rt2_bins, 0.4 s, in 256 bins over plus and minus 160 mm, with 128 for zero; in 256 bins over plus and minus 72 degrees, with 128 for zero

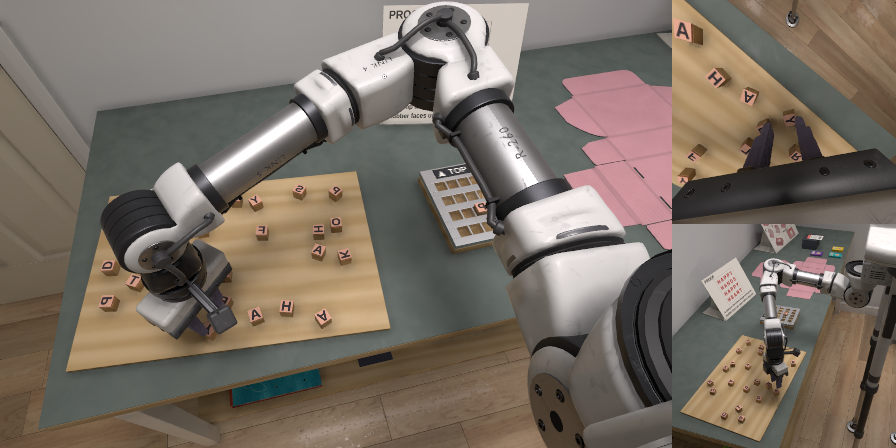R 491 341 70, -1 0 -100, -74 67 0, 31. Base. Camera 244 208 612, 55 -13 -83, -24 -97 0

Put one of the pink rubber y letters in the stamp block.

0 127 134 120 128 128 131 184 128 128 128
